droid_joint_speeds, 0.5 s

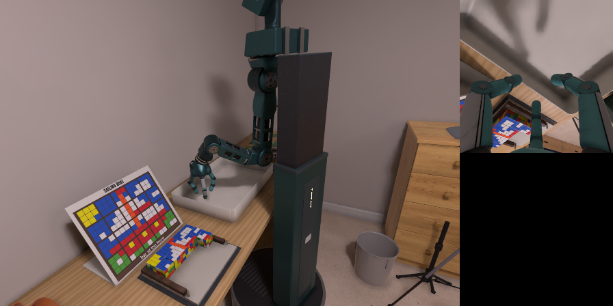R joints -75 -3 125 -25 -92 -144, 198 282 891, -4 -1 -100, -86 -52 3, 58, tips 0 -37 152, 32 19 153, -32 19 153. Torso joints 723. Base. Camera -584 768 1443, 71 -60 -38, -66 -75 -7

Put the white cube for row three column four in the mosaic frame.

[0.89, -0.04, 0.03, 0.05, 0.09, -0.11, 0.61, 0.000, 0.000, 0.000, 0.000, 0.000, 0.000, 0.000, 0.000, 0.000, 0.000, 0.000, 0.000, 0.000]
